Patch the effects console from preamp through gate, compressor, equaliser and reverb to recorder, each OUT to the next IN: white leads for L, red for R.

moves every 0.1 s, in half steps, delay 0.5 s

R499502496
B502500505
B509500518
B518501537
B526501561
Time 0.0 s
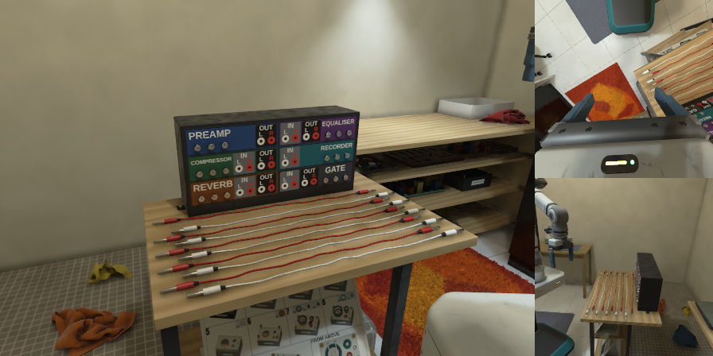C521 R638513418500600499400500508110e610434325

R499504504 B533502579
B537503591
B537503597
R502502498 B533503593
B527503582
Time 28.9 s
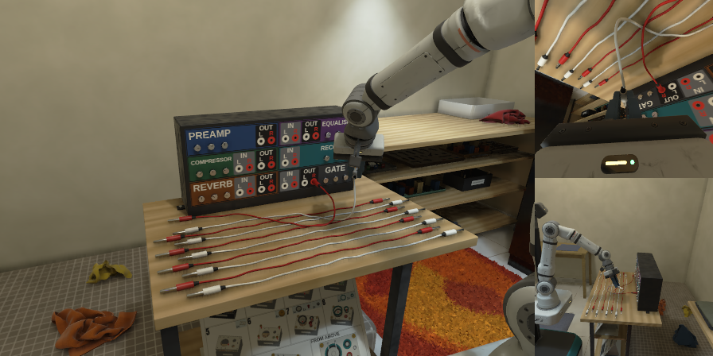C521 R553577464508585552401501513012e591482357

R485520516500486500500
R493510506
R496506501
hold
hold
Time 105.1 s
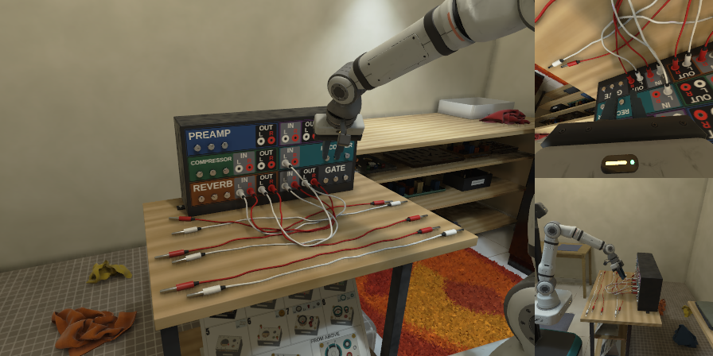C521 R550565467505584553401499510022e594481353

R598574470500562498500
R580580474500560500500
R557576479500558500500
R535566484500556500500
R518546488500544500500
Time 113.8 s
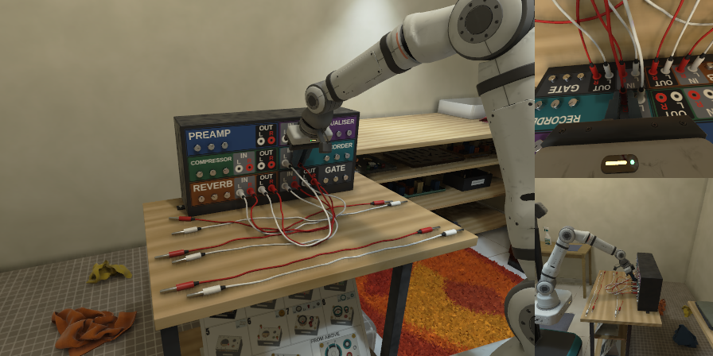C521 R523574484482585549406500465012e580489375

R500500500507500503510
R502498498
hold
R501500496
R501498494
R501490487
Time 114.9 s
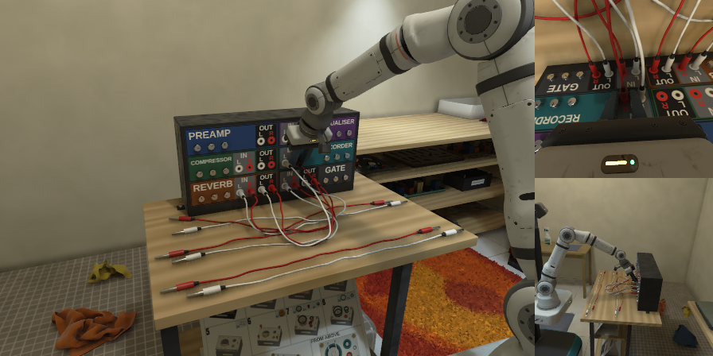C521 R523573484481584551406500465022e581488373

R401492413500444498500
R390504420500442500500
R386514427500440500500
R383522433500440500500
R382534438500440500500
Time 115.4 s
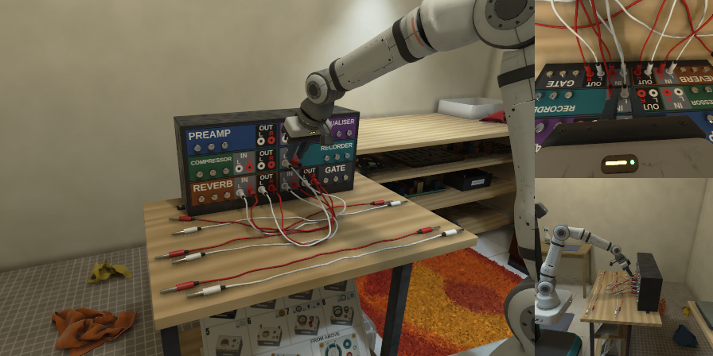C521 R516564469473584547413500450022e584484362

R381542442500440500500
R385554449500440500500
R390564456500440500500
R405576468500440500500
R421584476500440500500
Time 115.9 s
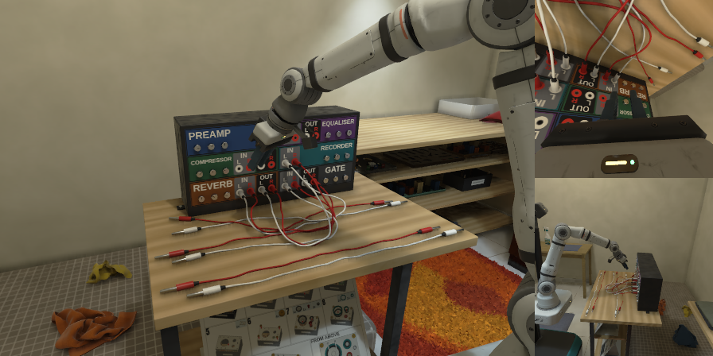C521 R488567451454584528449501414022e576486365

R446580489500442500500
R466568495500446500500
R484548500500458500500
R494530499500472500500
R498514498500486500500
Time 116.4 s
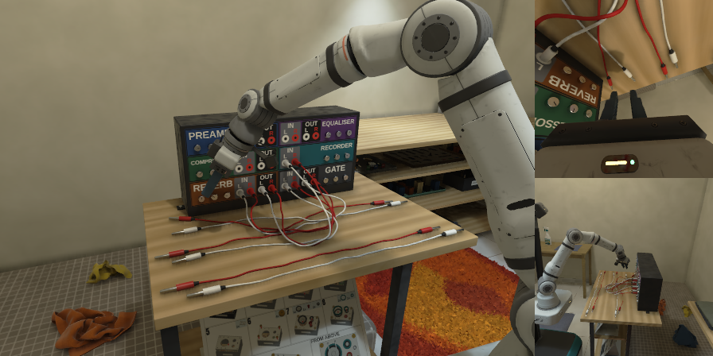C521 R461582440447585502498501400022e558498377

R500506498500494500500
hold
hold
R502500498
hold
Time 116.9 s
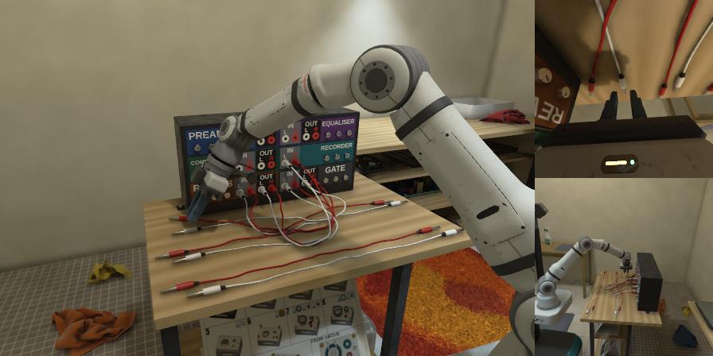C521 R455594440450585482535501406022e550508386

R502502498
R499512496
R497524497
R497532497
R500530498
R500522498500500502500
R500514498500500502478
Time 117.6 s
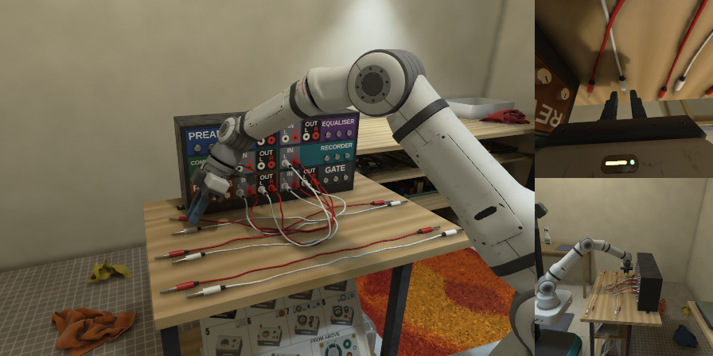C521 R455595440451585481536500407022e549509387

R501508496
hold
hold
hold
hold
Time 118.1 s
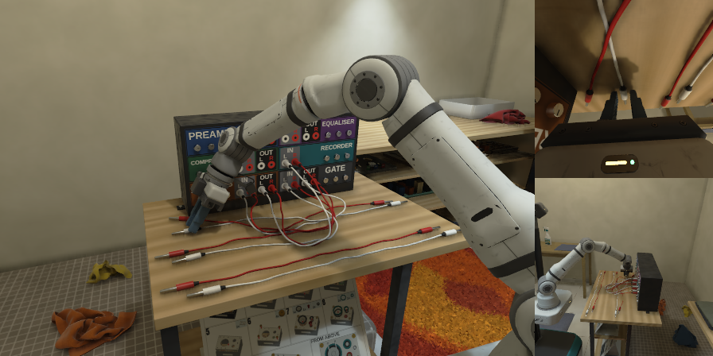C521 R454602440450585481536500407022e548511388

hold
R501492496
R502478491500502500500
R507452486500516500500
R513432477500532500500
R521414467500546500500
R530410459500554500500
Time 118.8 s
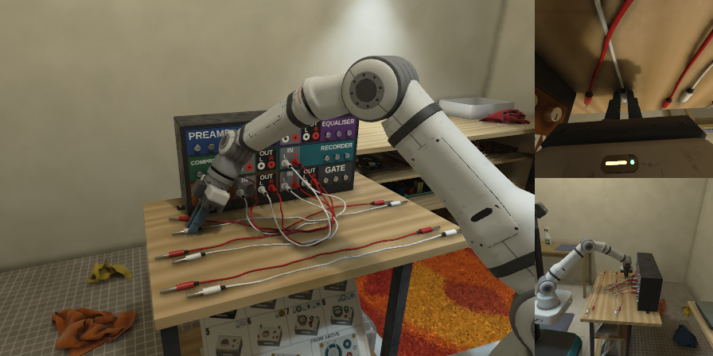C521 R454602440450585481536501407012e548511388

R544412458500558500500
R555416459500560500500
R571428468498560500500
R584442482498562500500
R590462511498562500500
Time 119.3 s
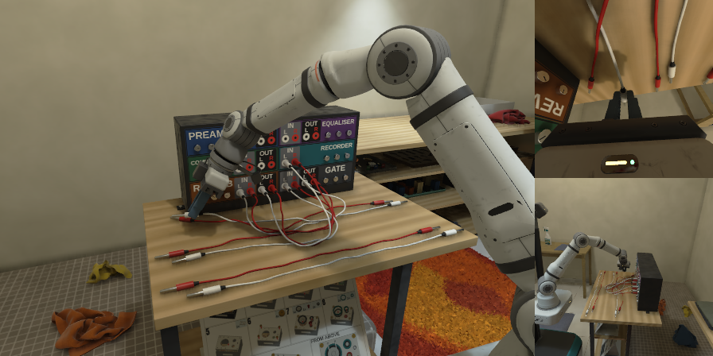C521 R458585434447585496507500400012e558497375

R586480538500560498500
R572502566500560498500
R553514583500562500500
R532524589498562500500
R515528587498562500500
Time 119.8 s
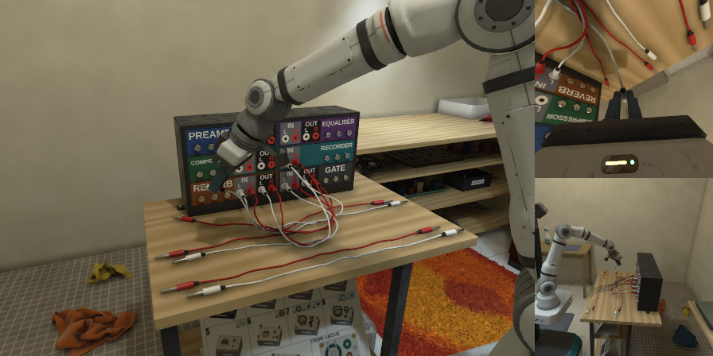C521 R477568430451584524456500410012e577485357

R504526573500556500500
R500522555502548500500
R499514533502532500500
R498510519500516500500
R499504506
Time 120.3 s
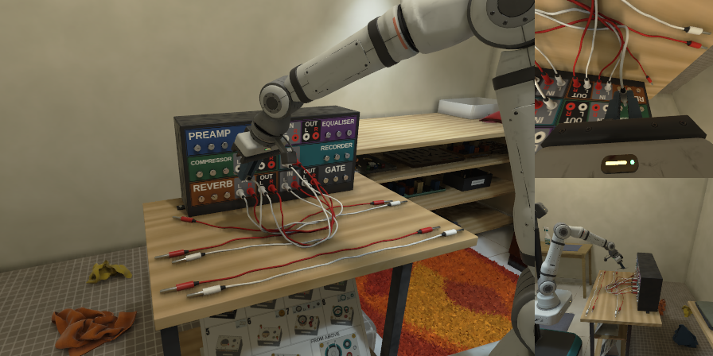C521 R489570450470585544417499444012e575486361

R500502502
hold
hold
hold
hold
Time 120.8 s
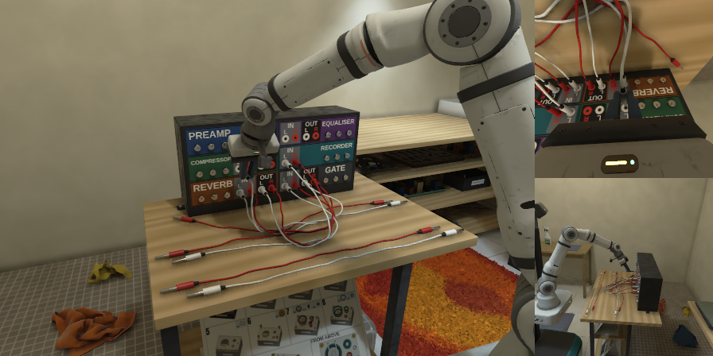C521 R488574459481584550406500466012e568490367

hold
R499502494
hold
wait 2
R502502498
R500502500
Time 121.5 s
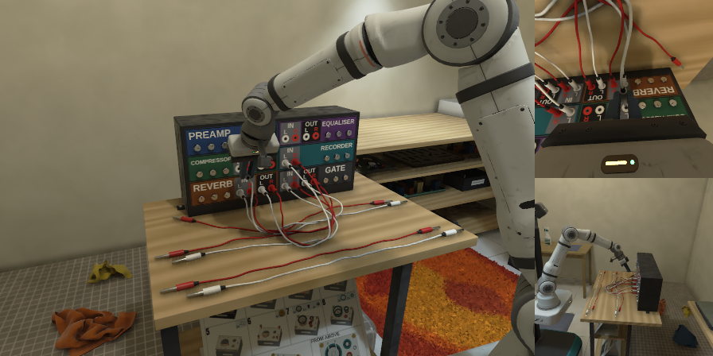C521 R488574459481584550406500466012e568490367

R497502505500502498500
R495502507
R495502507
R497500507
R498500509
R496500509
R495500507
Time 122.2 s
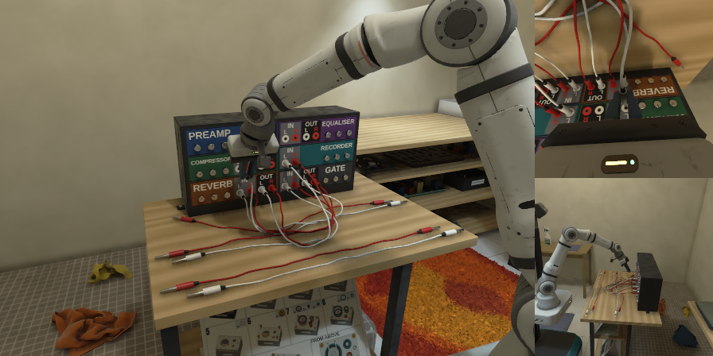C521 R488574460482585550406500466012e567491368

R497500507
R497502507
hold
hold
hold
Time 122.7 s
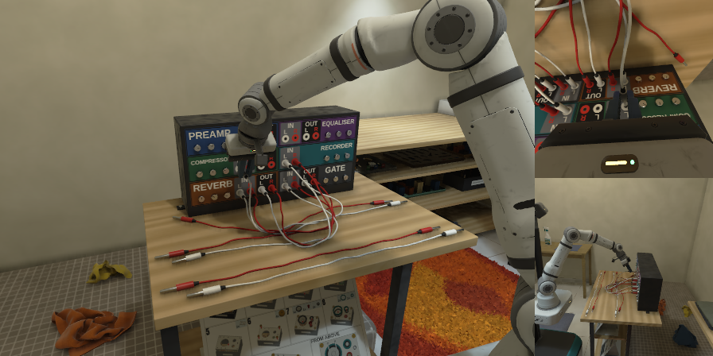C521 R486574463482585550406500466012e565492370

R497502507
R494502518
R491502524
R491502526
R489502533
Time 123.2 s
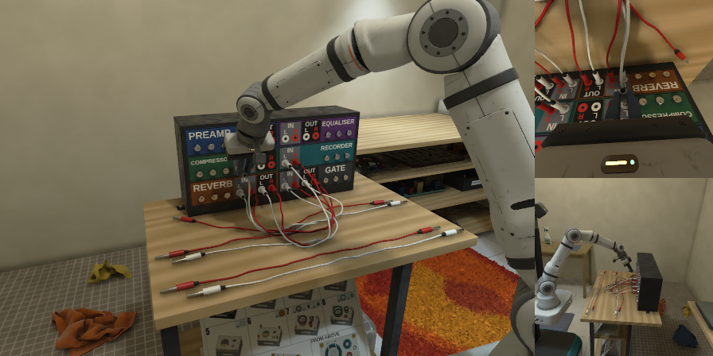C521 R486574464482585550406500466012e565492371

R489502533
R491502524
hold
hold
hold
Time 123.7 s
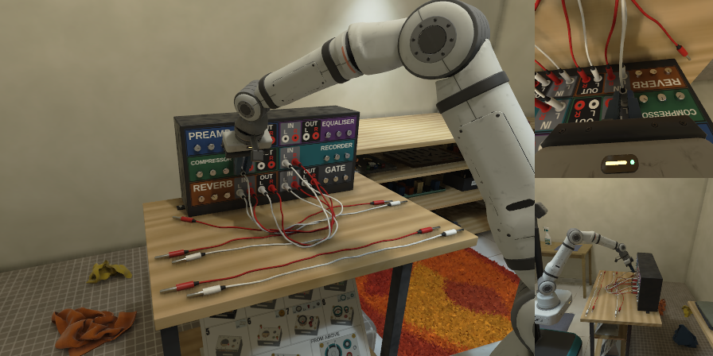C521 R484574469483586549406500466012e562495374

R497502507
R502502498507500503510
R503502495
hold
hold
R501498494
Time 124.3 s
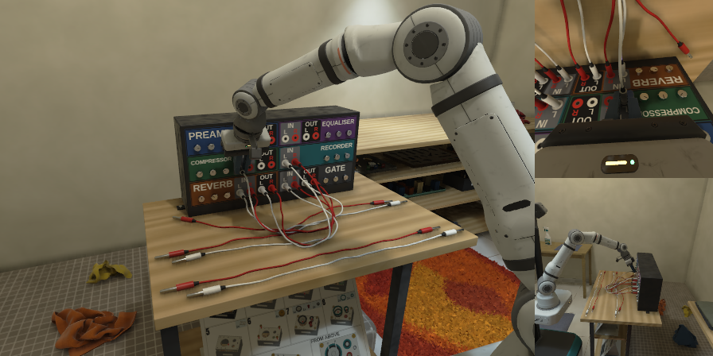C521 R484574470483586548406501466012e562495375

R502486483
R503472467
R494456434502492502500
R478452409502484502507
R447472397504476501500
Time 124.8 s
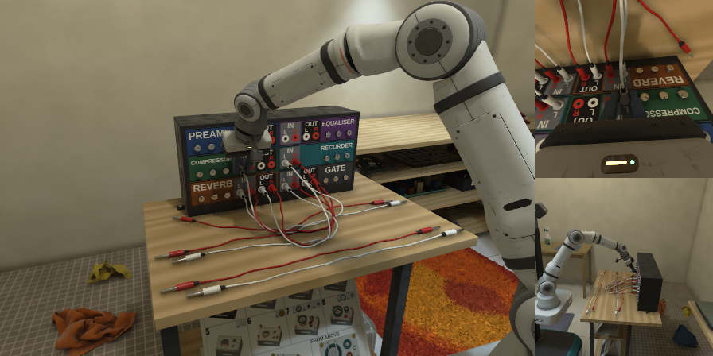C521 R484574470483585550406500466022e563494374

R419506403504474501500
R402544427502474502500
R400568454502474502500
R408590493503472503500
R421602521505472503500
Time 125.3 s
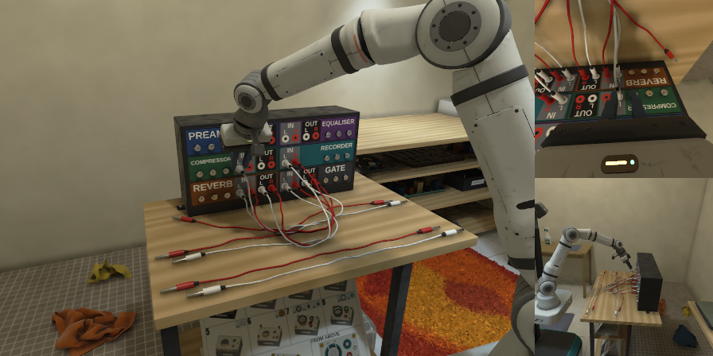C521 R482565456478584550409500460025e568489364

R443596541505474503500
R461582545503474503500
R478554538503478503500
R489532527503484503500
R496514511
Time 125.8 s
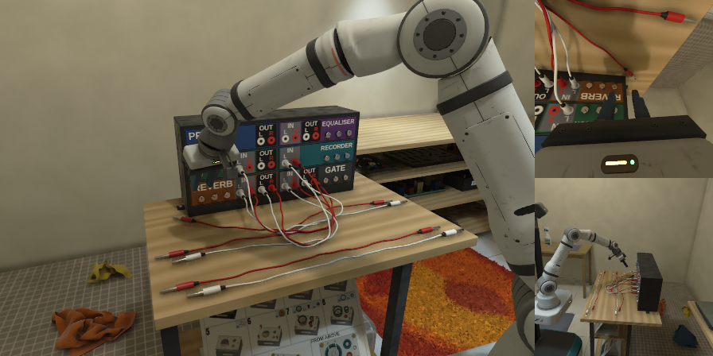C521 R458579444465582545421500439029e553497368

R501508504
hold
hold
hold
R501512494502498500500
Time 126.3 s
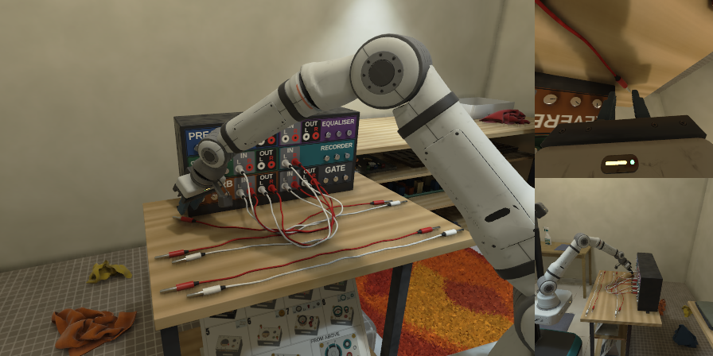C521 R450594454455580540433500425029e547505377

R501524494
R499532496
R499530496500500500500
R501524496
R501514496
R501506496
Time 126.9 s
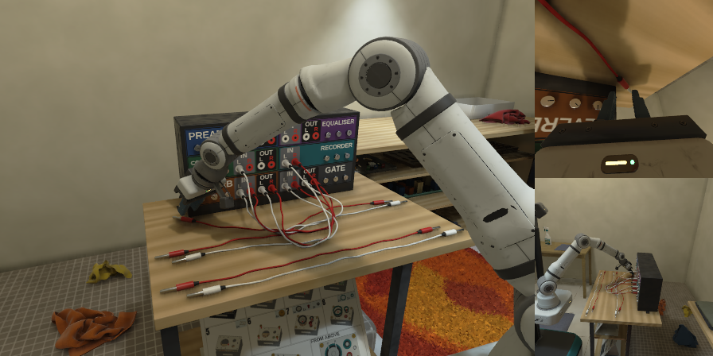C521 R450596454455580540434500425029e546505377

hold
hold
R501502496500500500471
hold
hold
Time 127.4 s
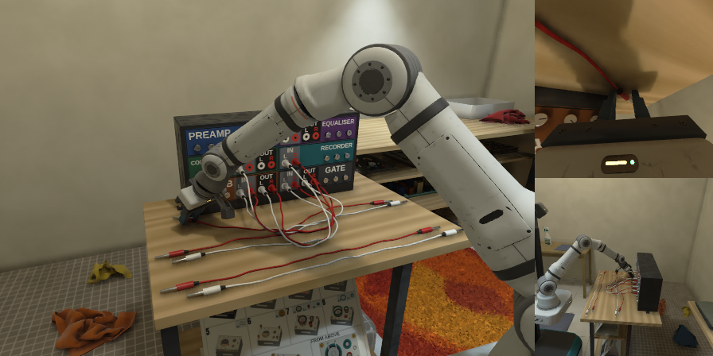C521 R450602454455580539435500424029e545507378

R501502496
hold
hold
hold
hold
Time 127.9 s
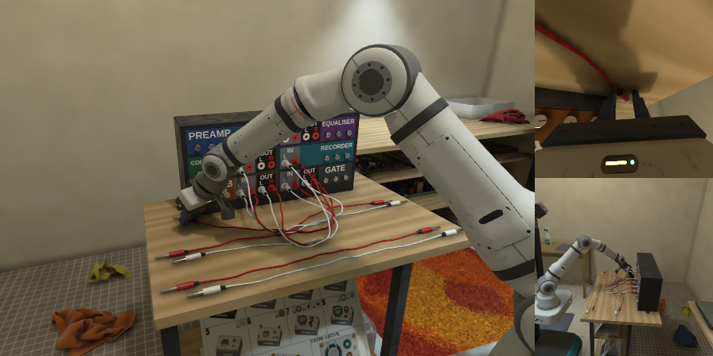C521 R450602454454580539435500424022e545507379

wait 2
R502488491
R505470487502502500500
R514438470502508500500
R523418454500514500500
R539404436500518500500
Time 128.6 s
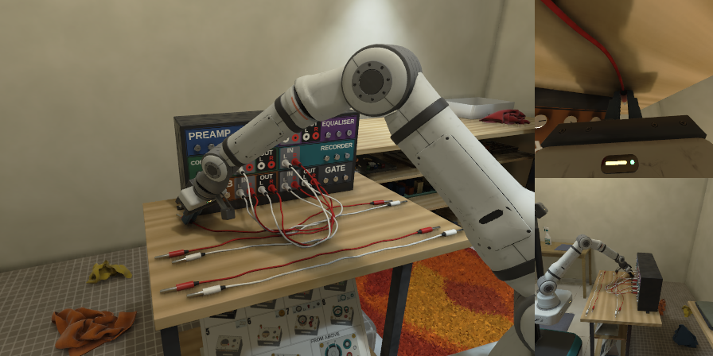C521 R450602454454580539435500424012e545507379

R556408426500520500500
R571416423500522500500
R586426426500522498500
R603440447500522498500
R617454472500522498500
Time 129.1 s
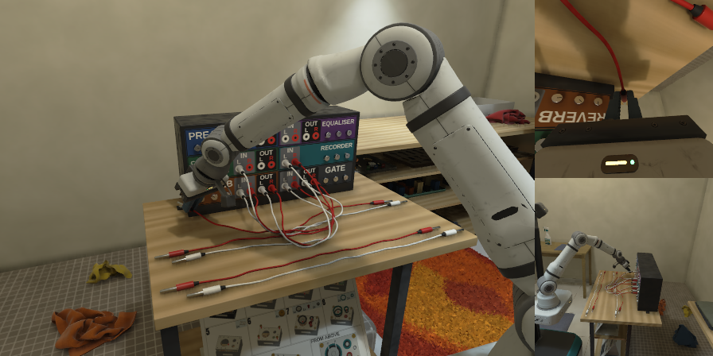C521 R454586446457580543429500430012e553498370

R619478519500522498500
R607498557500522498500
R579518589500522500500
R551526601500522500500
R525530595500520500500
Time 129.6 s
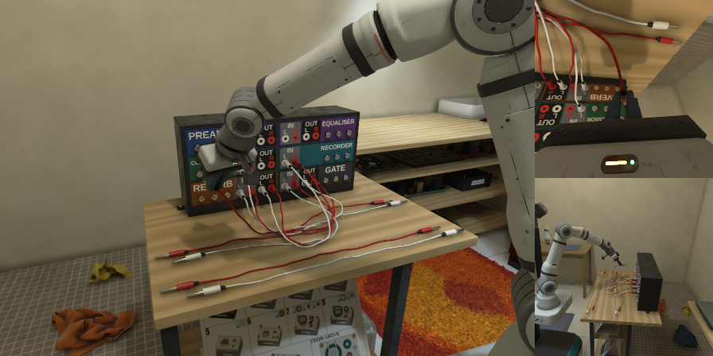C521 R477568432466579550417500444012e575485354

R511526577500518500500
R503518551502512500500
R500512529502506500500
R498506511
R498502502
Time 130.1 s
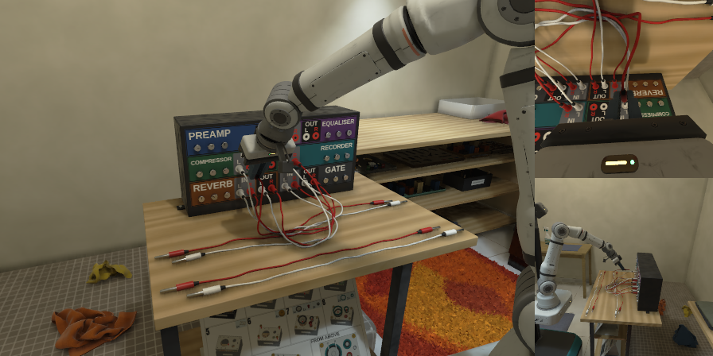C521 R495571453476580555408500460012e577485360

hold
hold
hold
R500502498
R498502502500502500500
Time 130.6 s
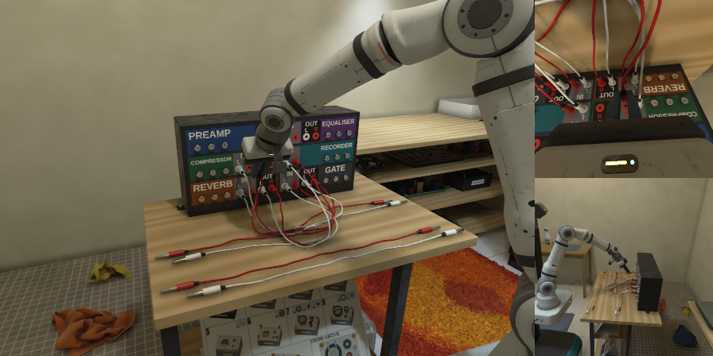C521 R495573461479580557406500465012e573487365

R497502505
R495500507502502500500
R495500507
R495502507
R495502507
R497500507
R498502509
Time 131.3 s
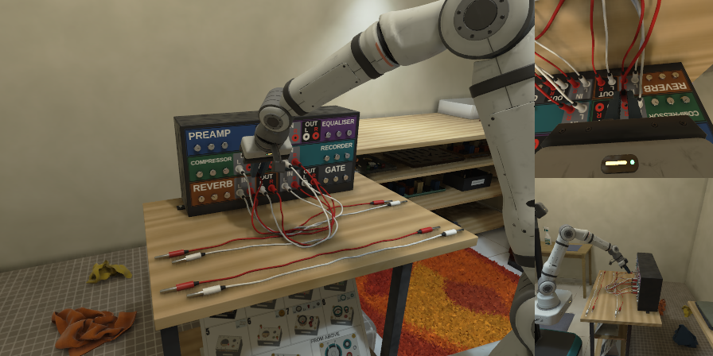C521 R495573463479580557406500466012e572488366

R499502504
R498502502
hold
hold
hold
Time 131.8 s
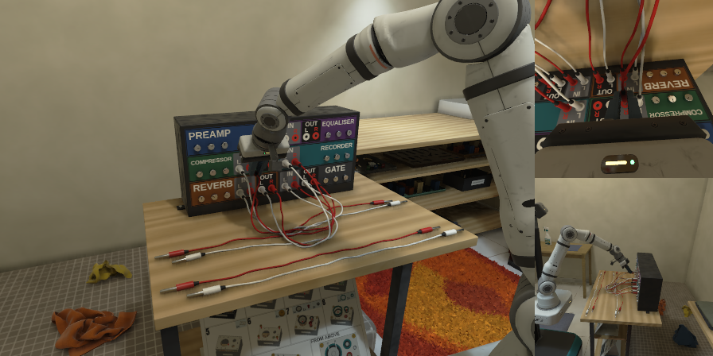C521 R494573465479579557406500466012e571489367

R497500507
R495500513
R492500520
R492500520
R491502524
R491502526
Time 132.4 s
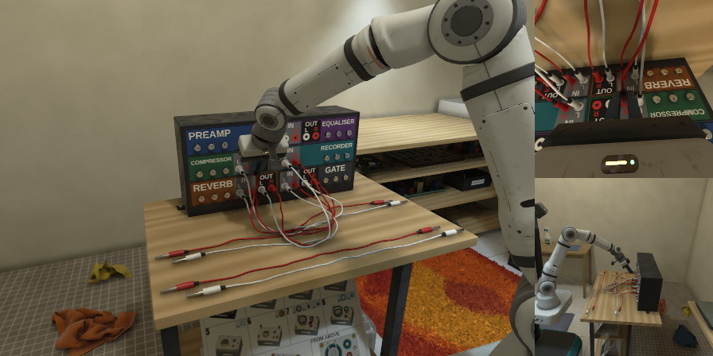C521 R493573466480579557406500466012e570489368

R491502526
R491502526
R491502526
R493502522
hold
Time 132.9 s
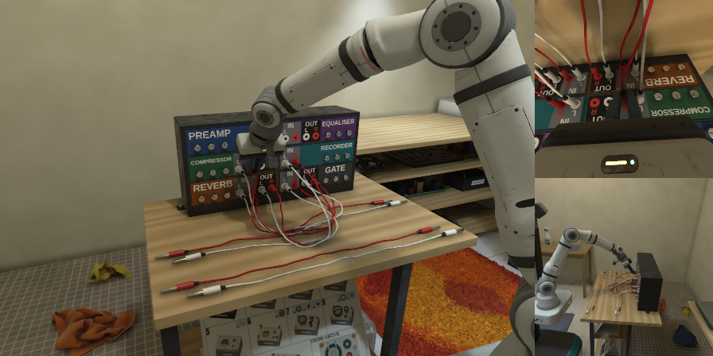C521 R492573470480580557406500466012e568491371

hold
R498502509
R500502500505500503510
R502502498
hold
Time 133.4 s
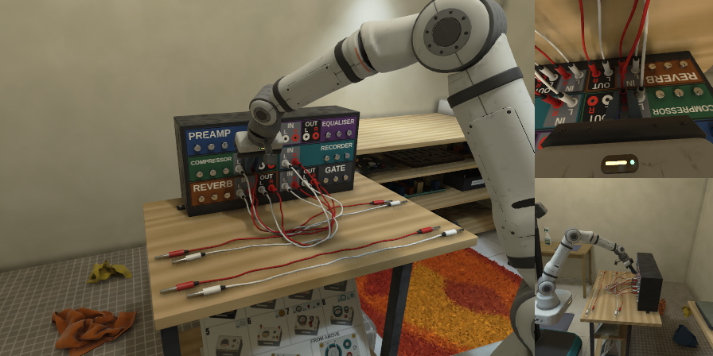C521 R491573472480581556406500466012e567492373

hold
R501498494
R501490485
R503478475
R501464449502494500500
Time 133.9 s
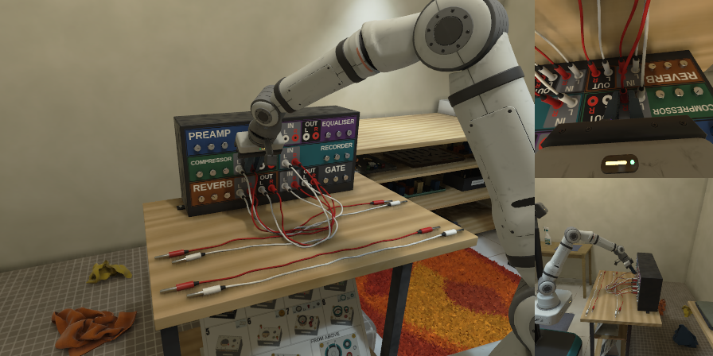C521 R491573472479580557406500466022e568492372

R495456421500484498500
R483462393498466498500
R471476375498452498500
R467494366498444498500
R466506362497440497500
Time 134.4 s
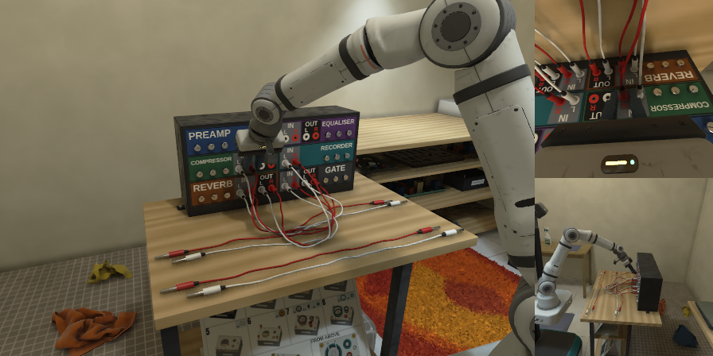C521 R491569468479579557406500465022e570489368

R466518364497440497500
R466526364497440497500
R468534364497440497500
R471542365497440497500
R474554371497440497500
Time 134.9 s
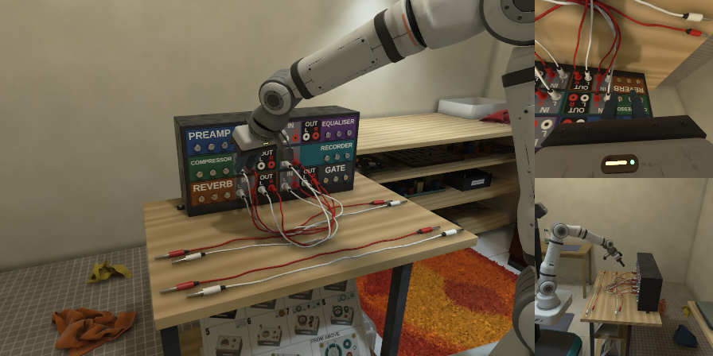C521 R485564438460581543428500431022e581483354

R475564376499440496500
R478574392499440496500
R484580409499440496500
R490576435499440496500
R495566456499442496500
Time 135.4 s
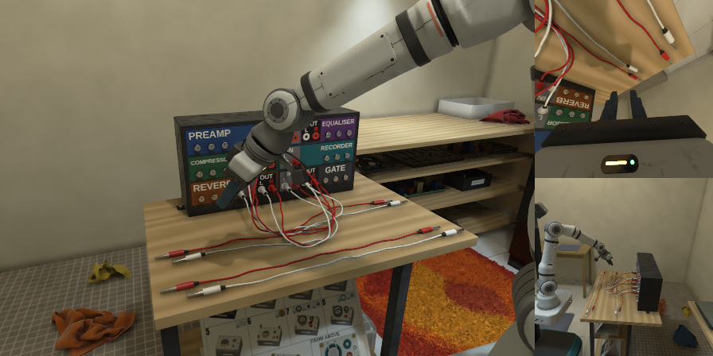C521 R478573406446583516471500404022e585482349

R498548474499456496500
R499532486500472498500
R500516492502484500500
hold
hold
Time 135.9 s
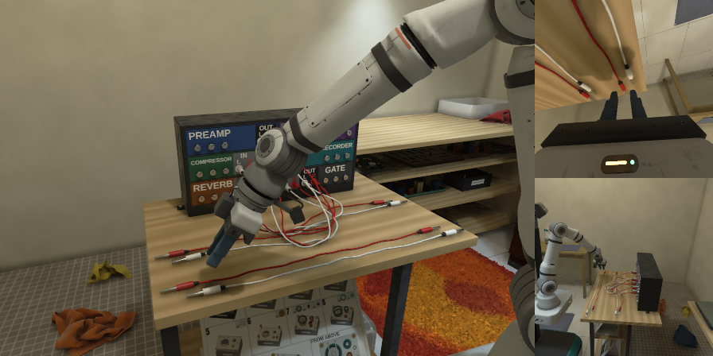C521 R475591386448584488523500403022e574485353

hold
R505514497500498498500
R507524496500494498500
R507526494
R503518495
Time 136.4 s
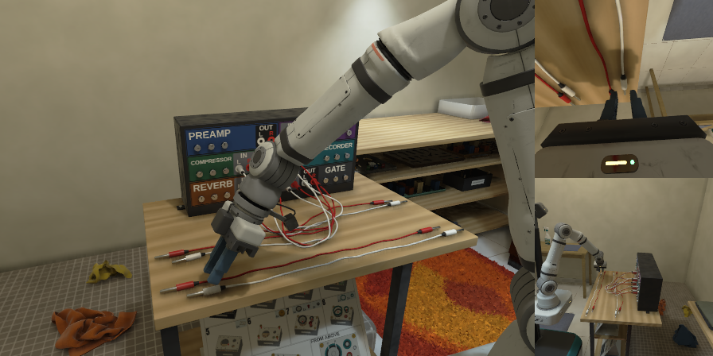C521 R475595384450585481536500407022e571486355

R501516496
R500518498
R500516498
R500510498500500500478
R500506498
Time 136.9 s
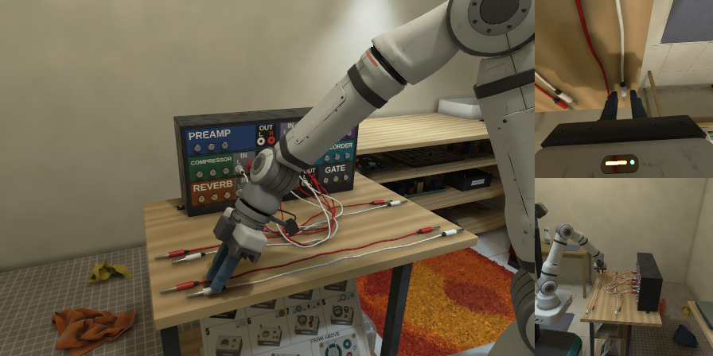C521 R476599384452585479539500408022e569487357

R502506498
hold
hold
hold
hold
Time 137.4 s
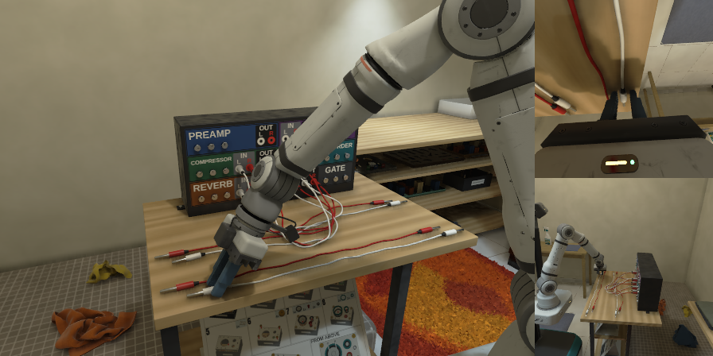C521 R476602384452585479539500408013e567488358

R501490496
R502470498500504500500
R501436504500516500500
R505410513500532500500
R515392532500546500500
R528390553500556500500
R542404581500560500500
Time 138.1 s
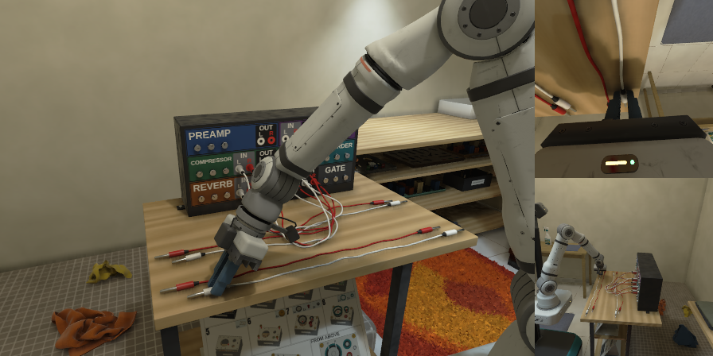C521 R476601384452585479538499408012e568487357

R552426599502562498500
R559450612502562498500
R561468618500562500500
R560484624500562500500
R556496627500564500500
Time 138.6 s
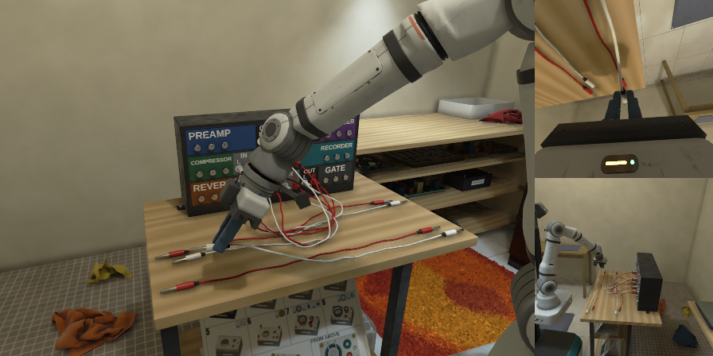C521 R480577393447585497505499400012e586481348

R549508629502564498500
R541516630502562500500
R531524624502562500500
R523528614500562500500
R512528594500556500500
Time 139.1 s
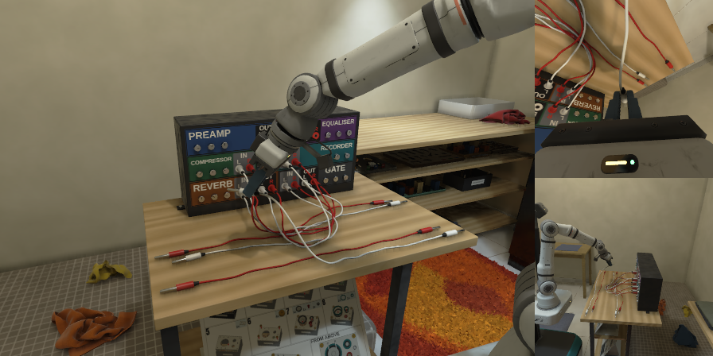C521 R495566423453585524453499412012e591481348

R506526574500548500500
R502520547502532500500
R500512527500516500500
R500506510500506500500
R500504502
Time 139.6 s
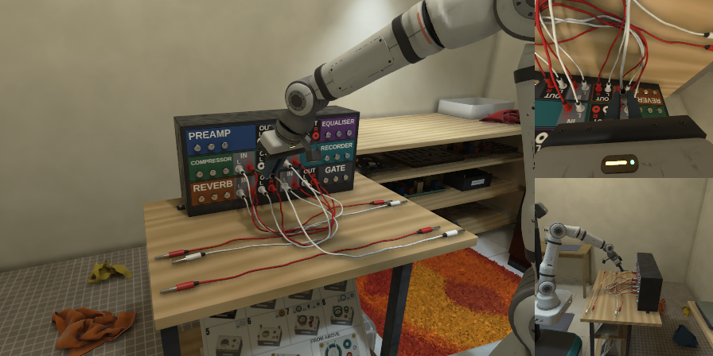C521 R503570454473585545414500448012e580485361

hold
hold
hold
R498502500
R497502505502500500500
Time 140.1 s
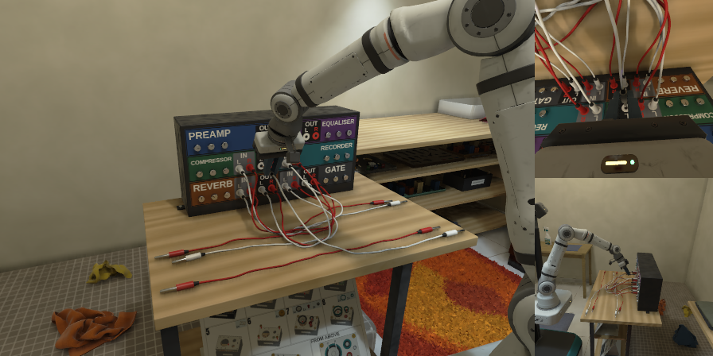C521 R503574464482585549406500466012e576487366

R496504509
R496502509502498502500
R498502509
R497500507
R495500507
R495500507
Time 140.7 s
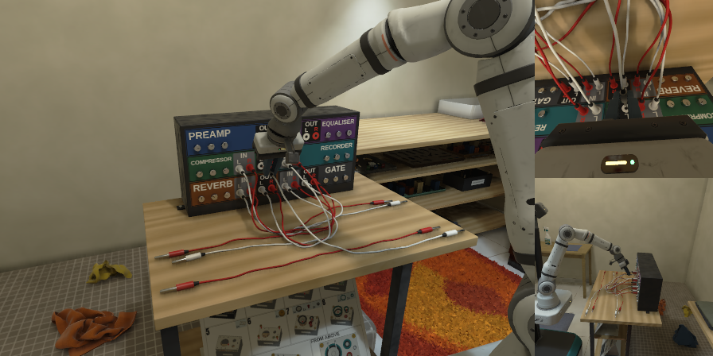C521 R503574465482585550406500466012e575488367

R495500507
R499502504
R500502500
hold
hold
